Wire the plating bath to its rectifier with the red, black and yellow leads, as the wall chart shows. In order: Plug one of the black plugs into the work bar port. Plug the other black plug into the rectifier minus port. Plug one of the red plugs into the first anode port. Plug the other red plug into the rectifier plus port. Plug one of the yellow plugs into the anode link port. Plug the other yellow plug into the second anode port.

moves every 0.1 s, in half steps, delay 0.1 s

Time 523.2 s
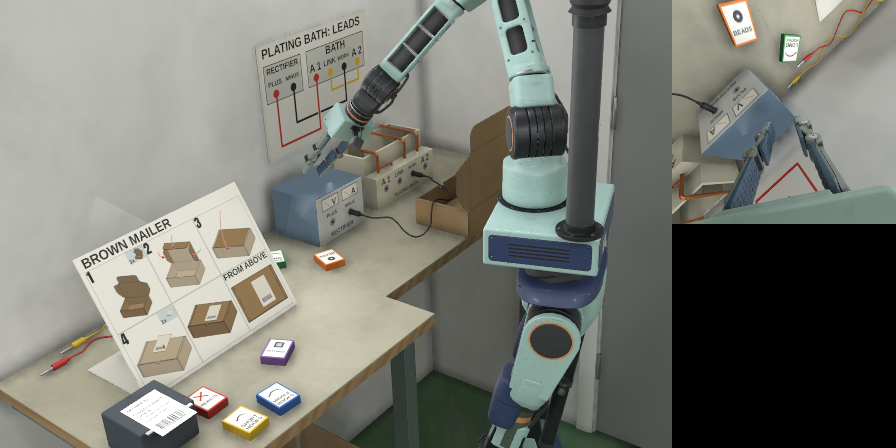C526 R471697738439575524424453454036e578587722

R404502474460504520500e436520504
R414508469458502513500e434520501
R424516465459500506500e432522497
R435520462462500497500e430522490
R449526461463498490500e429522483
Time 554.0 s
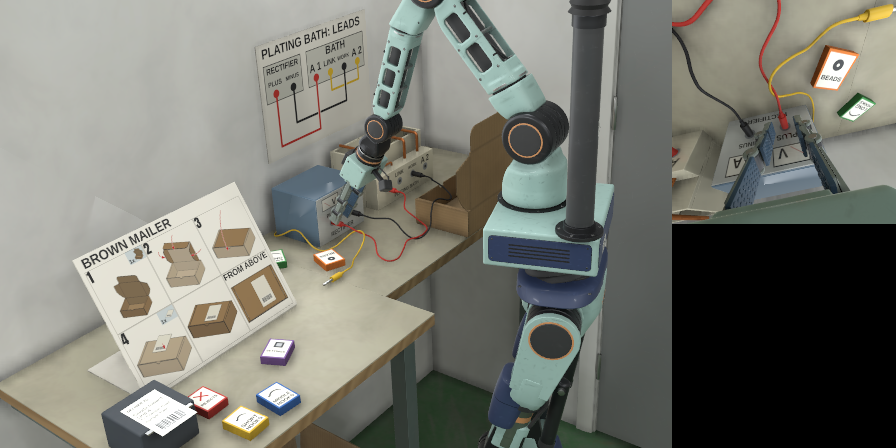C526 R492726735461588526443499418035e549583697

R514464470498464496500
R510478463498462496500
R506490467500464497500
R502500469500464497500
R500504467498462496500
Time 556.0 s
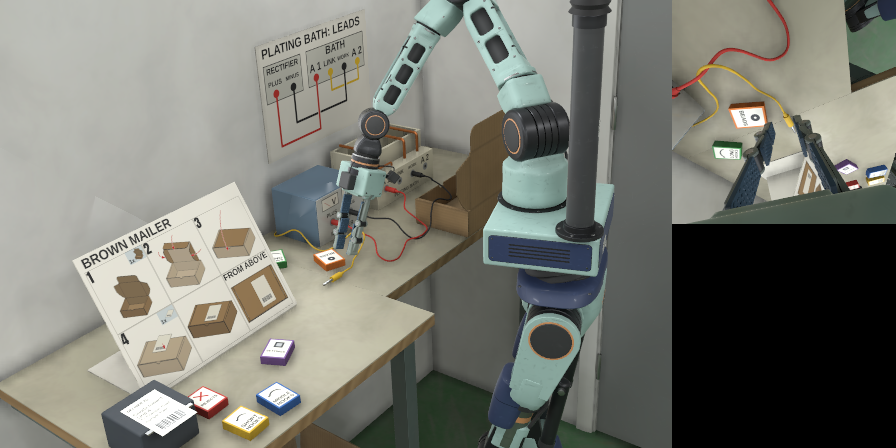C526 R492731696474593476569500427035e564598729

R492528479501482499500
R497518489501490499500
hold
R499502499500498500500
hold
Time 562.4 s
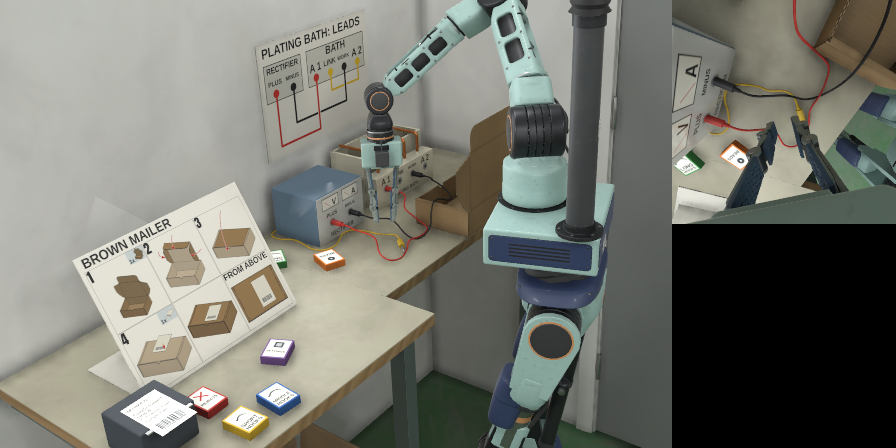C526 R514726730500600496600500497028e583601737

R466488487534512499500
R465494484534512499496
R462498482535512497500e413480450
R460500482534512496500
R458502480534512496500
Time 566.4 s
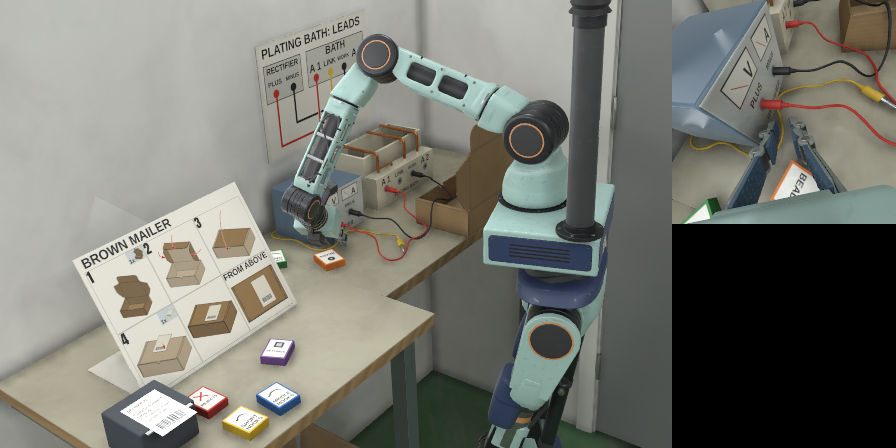C526 R485743731523568569595500468021e517625707

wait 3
R499502499
R499502499500500500479
hold
hold
R500502500
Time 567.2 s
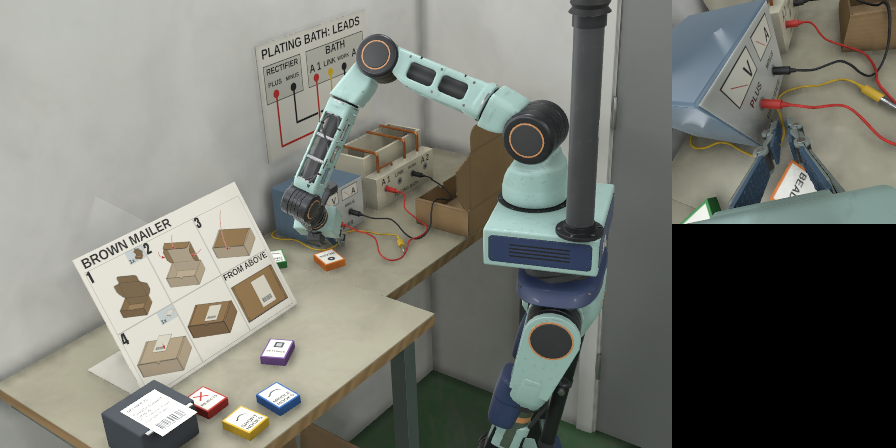C526 R485743731523568569595500469003e516625707

hold
hold
R500498500
R500488497496502502500
R497478492492504503500
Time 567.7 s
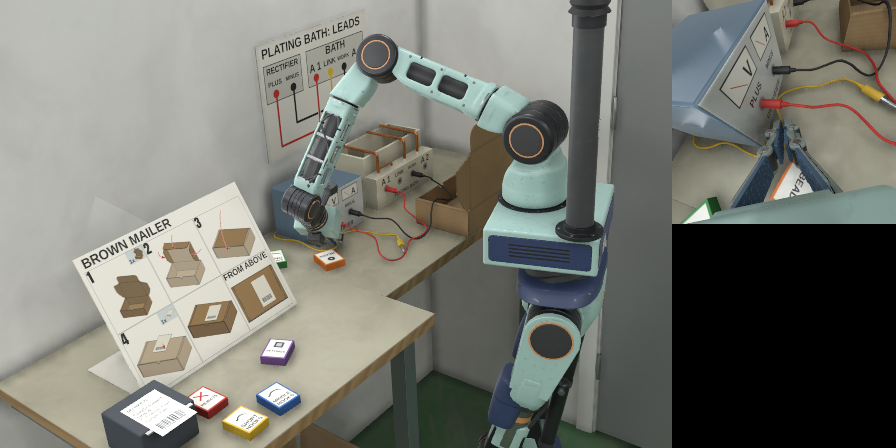C526 R485742731523569569595500468003e517624707

R491472481489506503500
R483472471487508505500
R482476472490508505500
R488482481492506503500
R493490490
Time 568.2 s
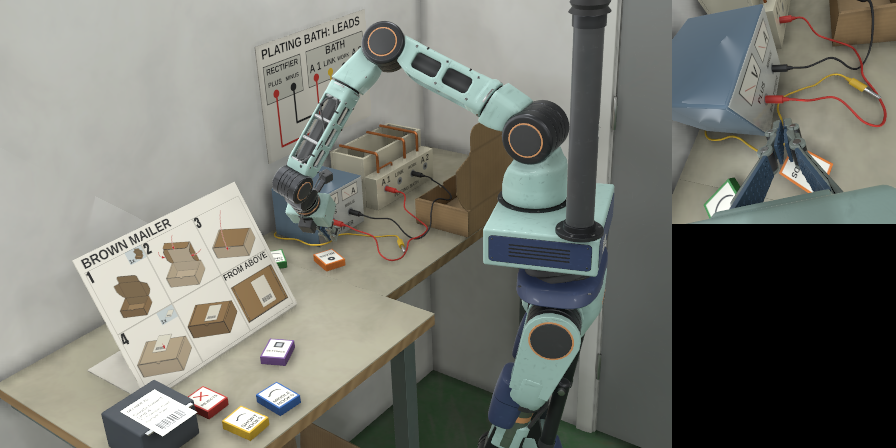C526 R482736725524576560593500462003e520618708

R496498496
hold
hold
hold
hold
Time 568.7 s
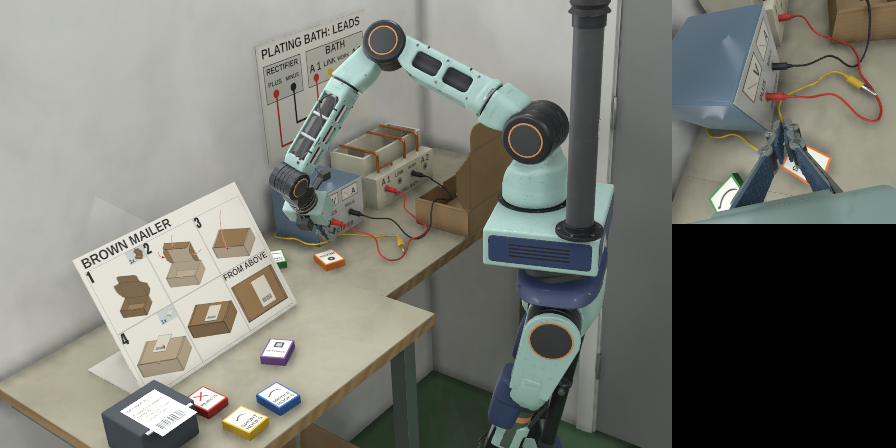C526 R481735724524577560593500462003e520618708

hold
hold
hold
R493490490494502503500
R485480481490506505500
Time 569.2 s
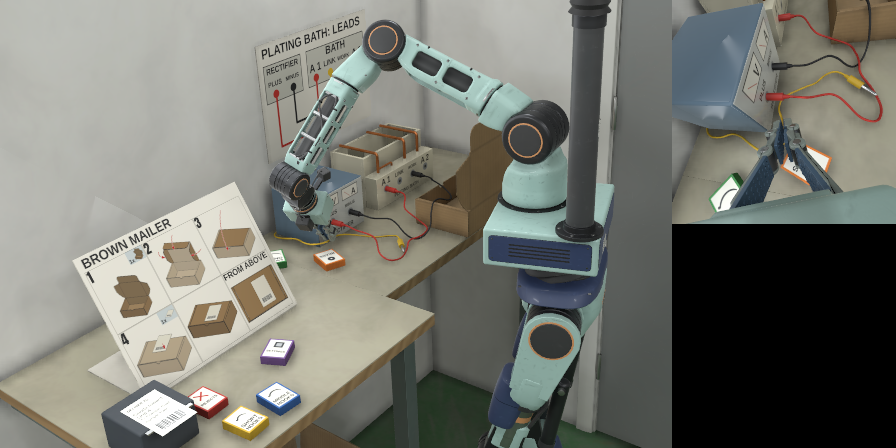C526 R481735724524577559592500462003e520618708

R476472473483510506500
R471470470478512509500e522486520
R468466467474514514500e527484527
R469466466474514514500
R469466466474514514500
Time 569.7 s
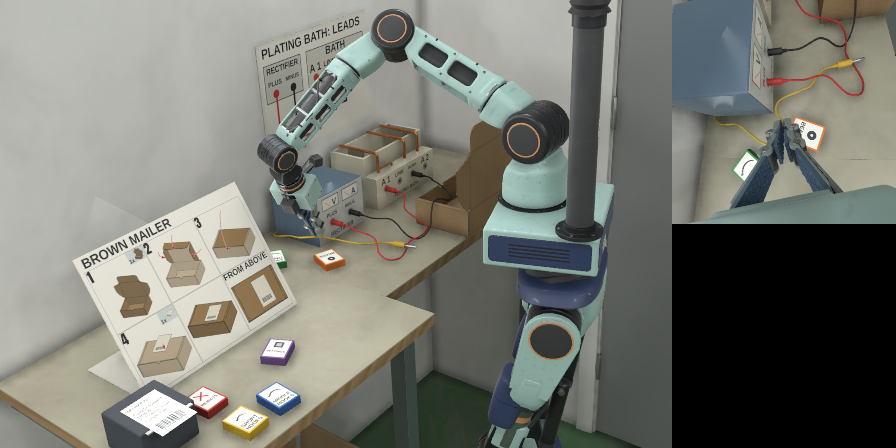C526 R474727716522588542588501452003e525614711

R468468467478512512500
R468468470478514512500
R466468469479516514500
R469470471478518515500
R471472473479518516500
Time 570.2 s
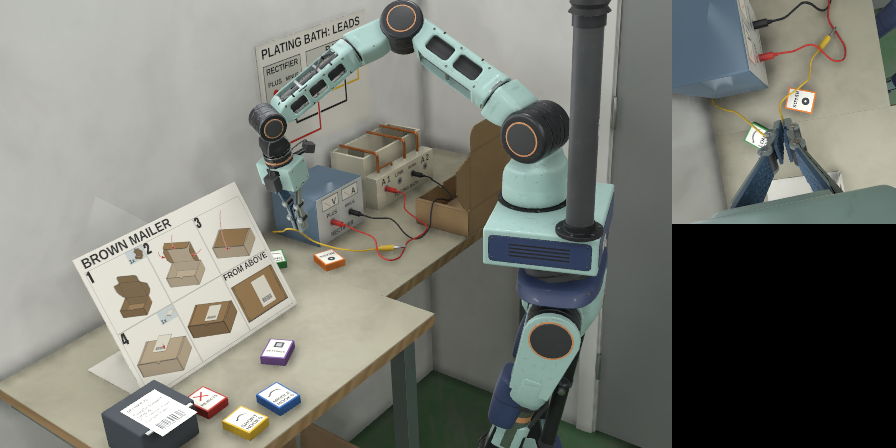C526 R465719708514597520580500440003e530611715

R471472476478520518500
R471470476478520518500
R471468479480520519500e528494523
R471464481484518518500e526492519
R474462487486522515500
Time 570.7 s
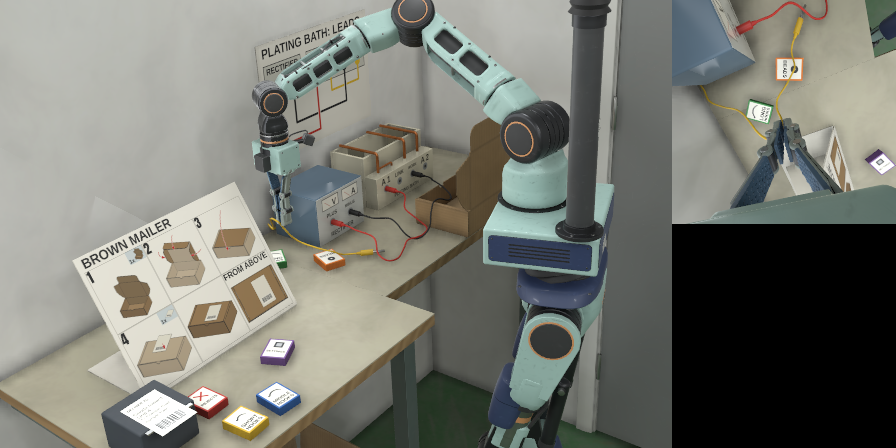C526 R456709701498600499567500425003e537608720

R476462491488526513500
R479466497491526513500
R482468499492524512500
R486474498493516510500
R490482499496510507500
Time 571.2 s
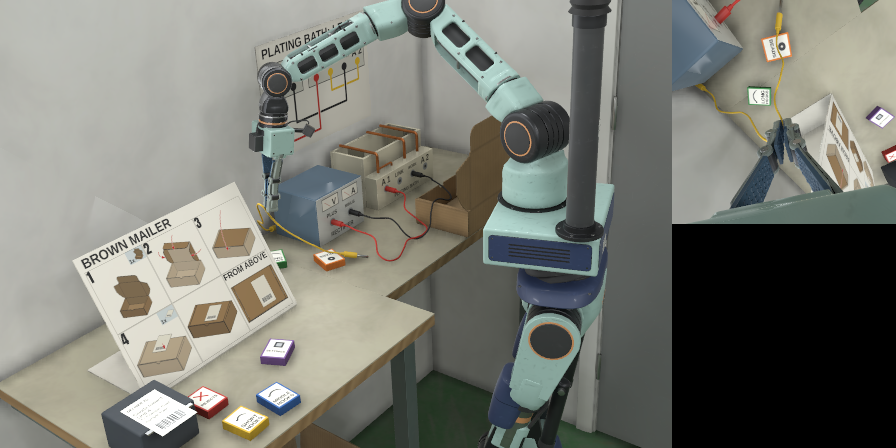C526 R450700700486599492549500413003e542604721

R496490502
R497496500500502500500
R499500499500502500500
hold
hold
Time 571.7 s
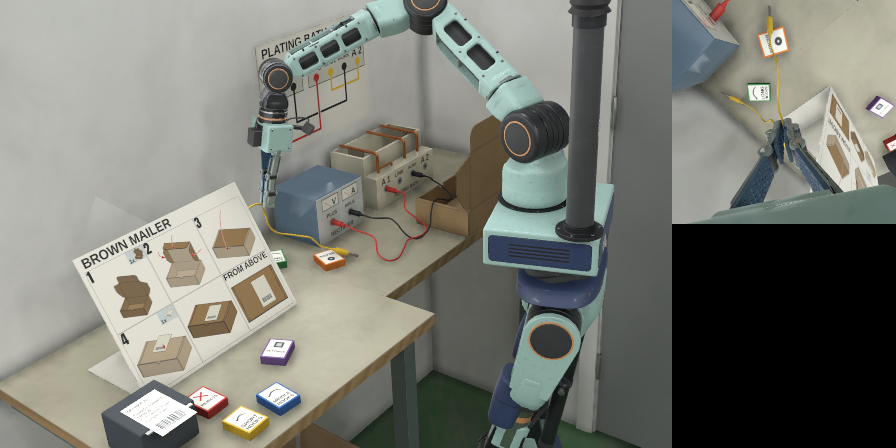C526 R449699699484598492546500411003e543603720

hold
hold
hold
hold
R503486503500504500500
R506472508500508500500
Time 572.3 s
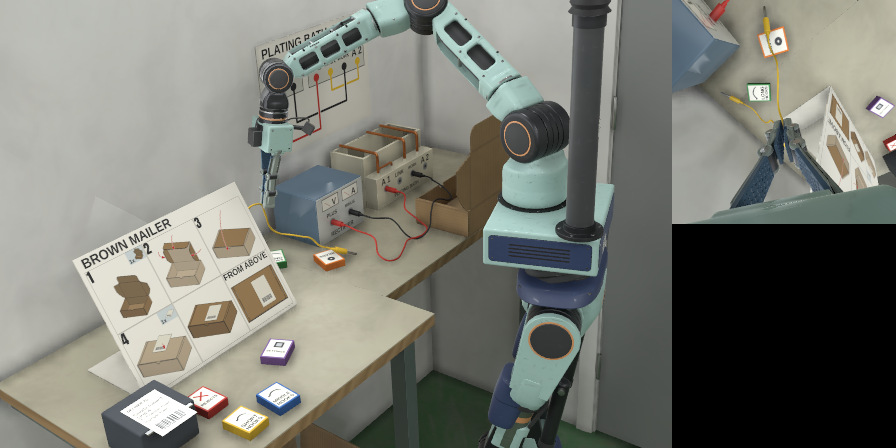C526 R450699700484598492546500411003e543602720

R509460511500514500500
R509454514500520500500
R511448515500524500500e524474489
R512444517500528500500
R512442517499528499500
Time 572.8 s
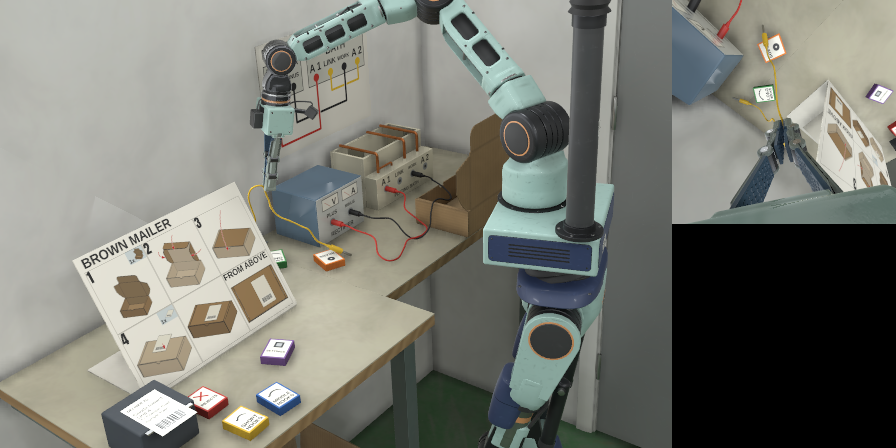C526 R452688703483598495533500405003e548597718

R511440515499526499500
R508442515500524500500
R505442515500522500500
R503442514500518500500
R502440513499516501500
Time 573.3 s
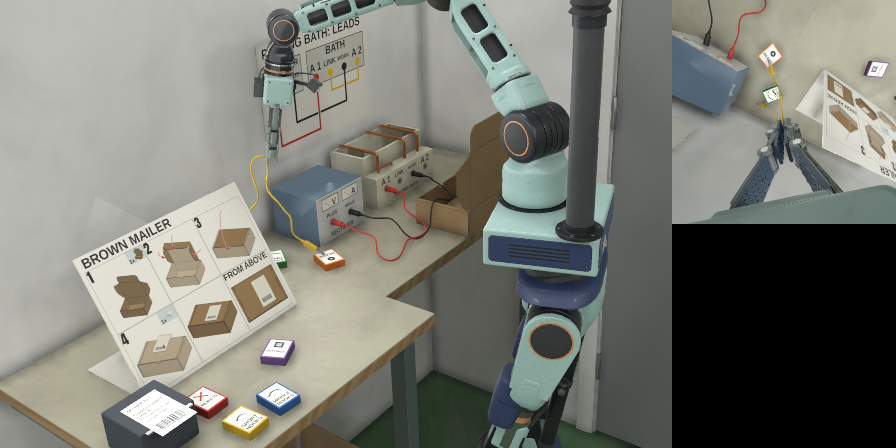C526 R454671707482598499507500400003e554588711

R500440511499518501500e511486488
R499440510500520503500e507488487
R496440510500522503500e505488483
R499440507500522503500e504488481
R504440501501522501500
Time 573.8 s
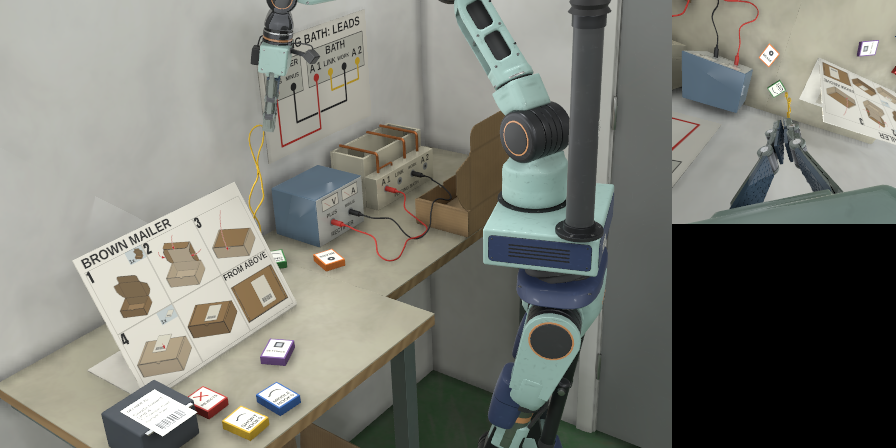C526 R454655710481598502489499401003e556585707

R511442494501524501500
R523450481501522501500
R534458466500518500500
R548472451499514499500
R556486443499514499500
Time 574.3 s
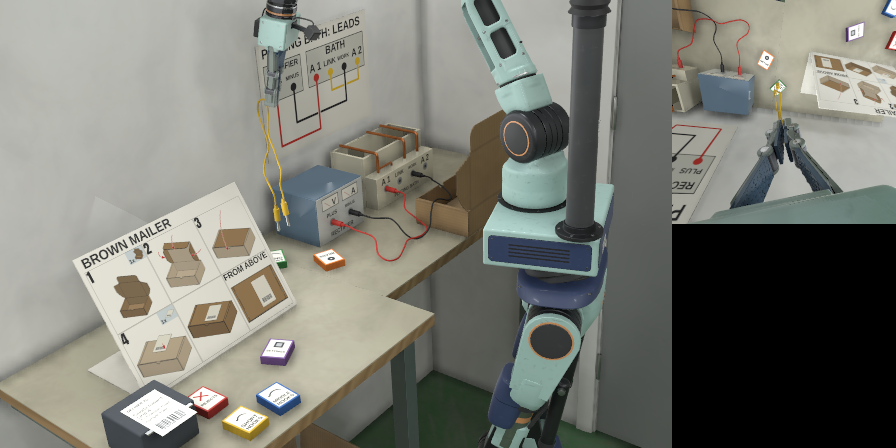C526 R460641705480598506470500405003e563577697

R558496437499514499500
R558500434500514497500e550470443
R557504433498514496500
R555504431497514497500
R549504426497514497500
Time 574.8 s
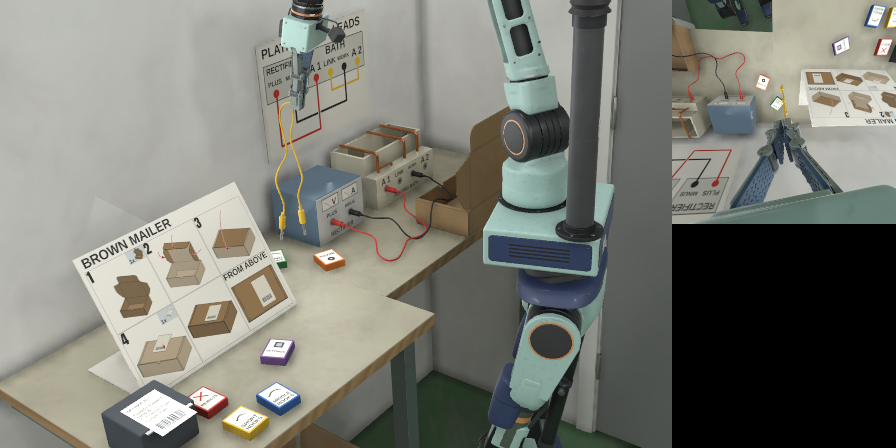C526 R475641688483598508457500410003e577569679

R539504422498512496500
R525506423498510496500
R514508423497508497500
R504510425496508496500
R494510427495508493500
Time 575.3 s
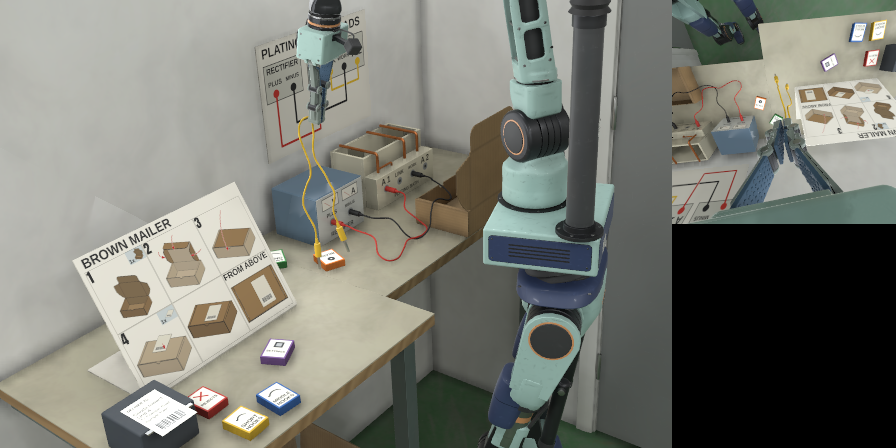C526 R483642667486599509448500415003e579568670

R485510431495506493500
R479510431494506495500
R478508436494506495500
R478508447
R483508462496502499500
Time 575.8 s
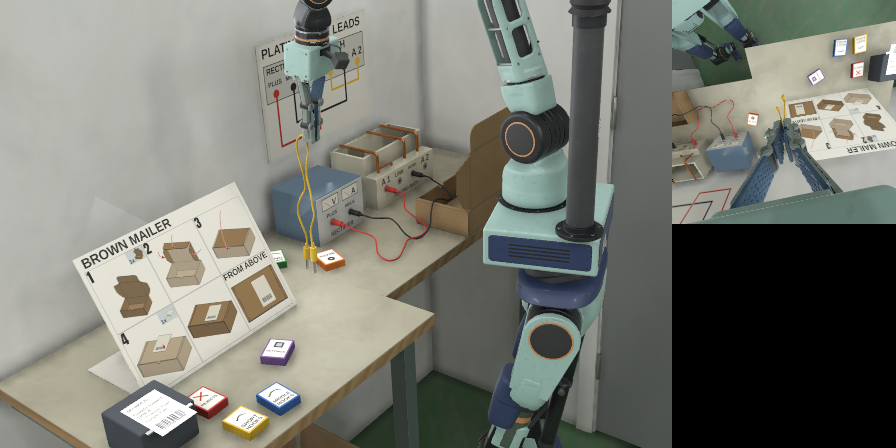C526 R478645649493600506443501418003e563572680

R491504475497502500500
R495500487
R498500496
hold
hold
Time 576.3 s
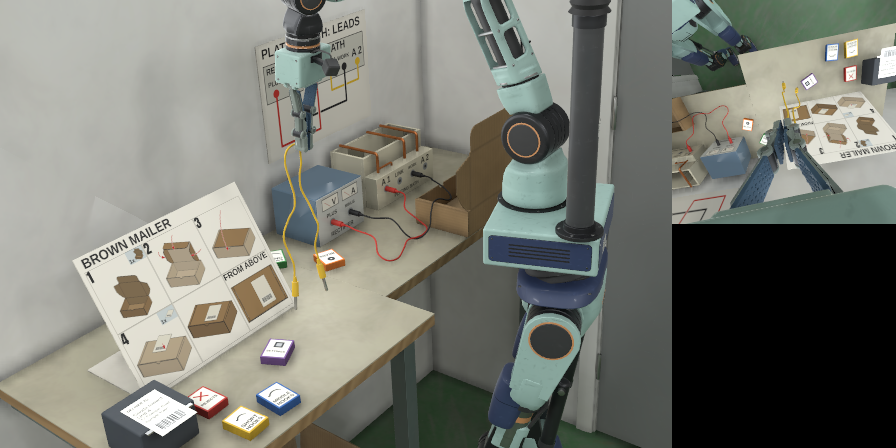C526 R476646645493600505442500418003e560573680

hold
hold
hold
hold
hold
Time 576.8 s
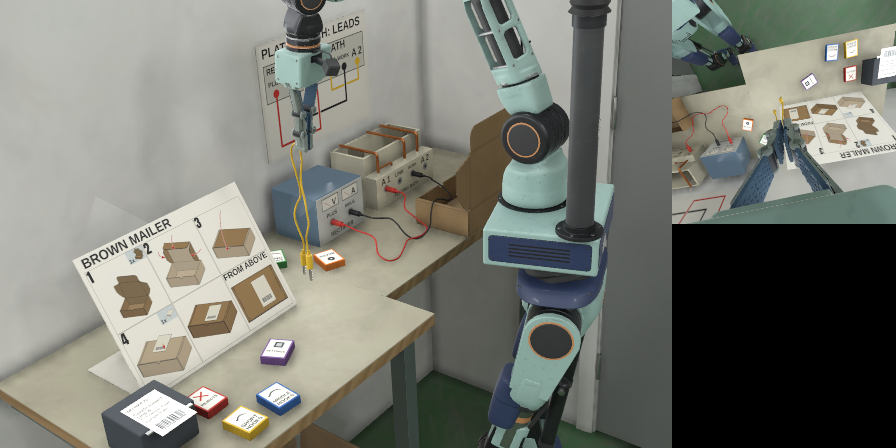C526 R476646645493600505442500418003e560573680

hold
hold
hold
hold
hold
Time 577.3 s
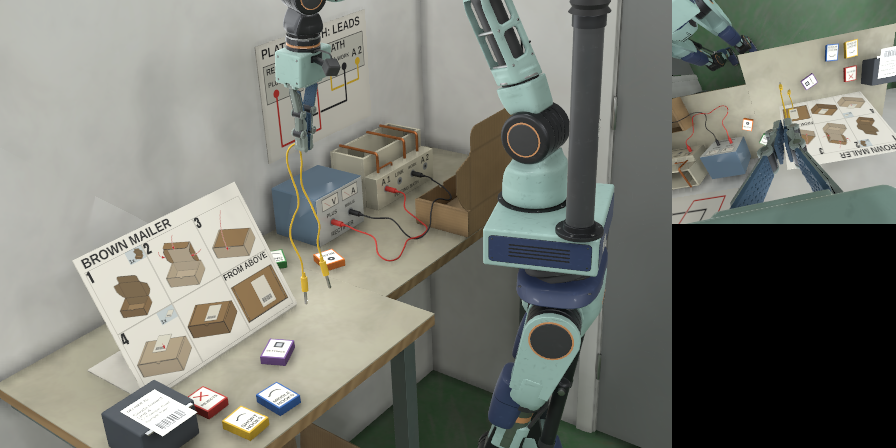C526 R476646645493600505442500418003e560573680

hold
hold
hold
hold
hold
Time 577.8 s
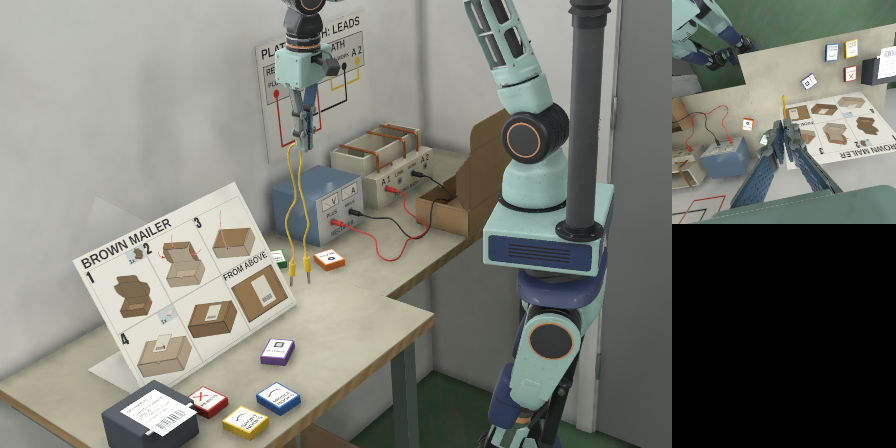C526 R476646645493600505442500418003e560573680

hold
hold
hold
hold
hold
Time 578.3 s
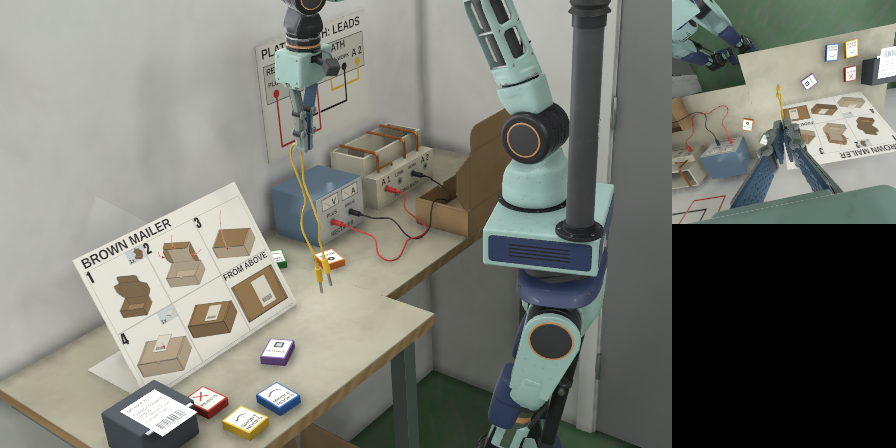C526 R476646645493600505442500418003e560573680

hold
hold
hold
hold
hold
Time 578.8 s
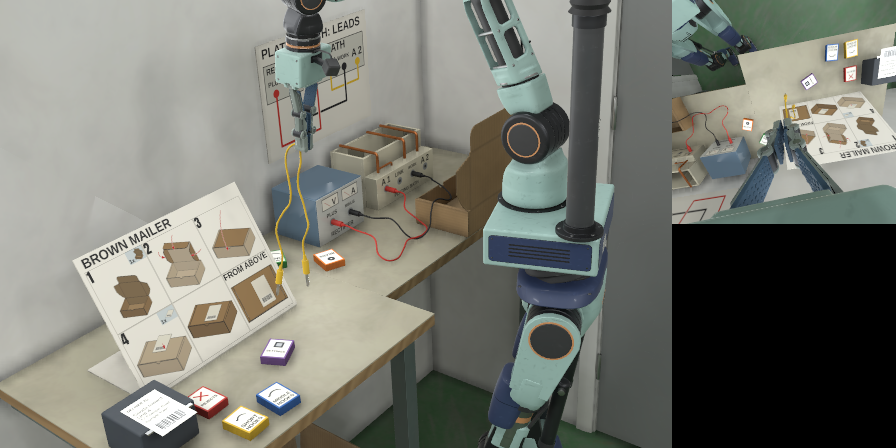C526 R476646645493600505442500418003e560573680

hold
hold
hold
hold
hold
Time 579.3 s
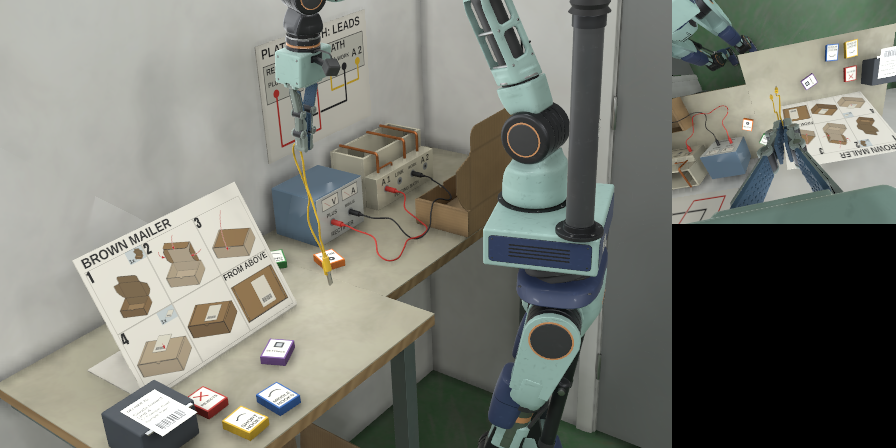C526 R476646645493600505442500418003e560573680

hold
hold
hold
hold
hold
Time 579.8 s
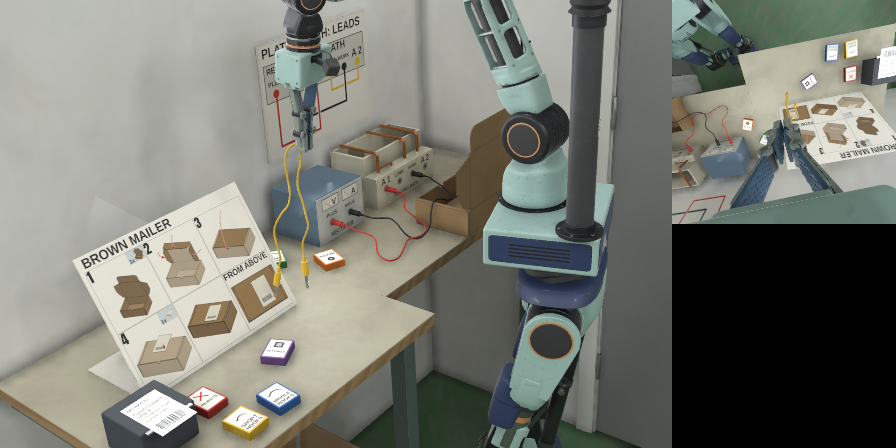C526 R476646645493600505442500418003e560573680

hold
hold
hold
hold
hold
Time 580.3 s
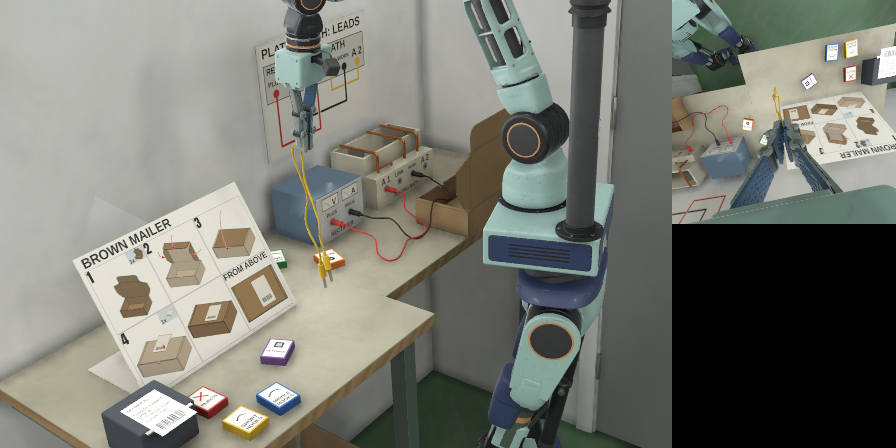C526 R476646645493600505442500418003e560573680

hold
hold
hold
hold
hold
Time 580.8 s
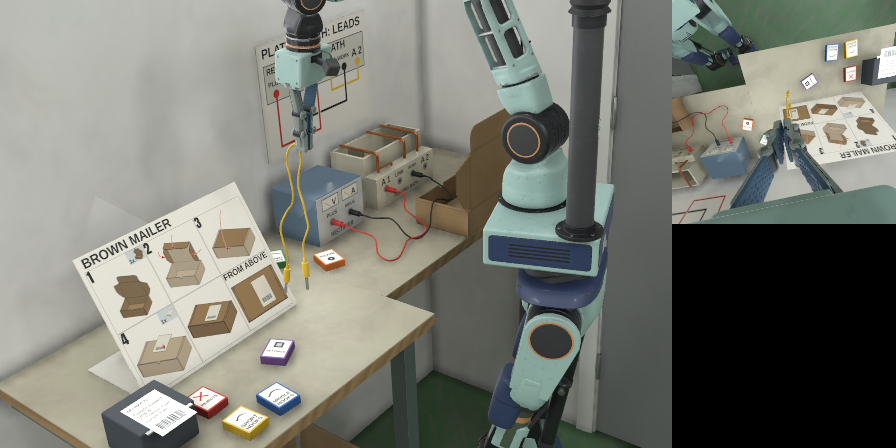C526 R476646645493600505442500418003e560573680

hold
hold
hold
hold
hold
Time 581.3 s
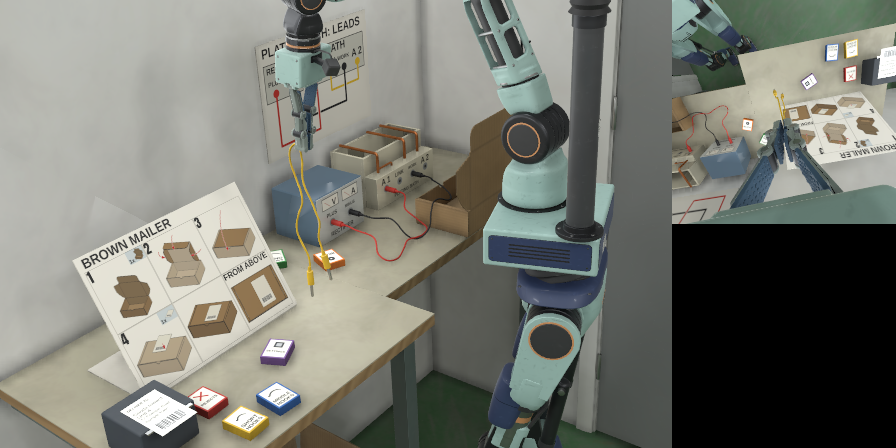C526 R476646645493600505442500418003e560573680

hold
hold
hold
hold
hold
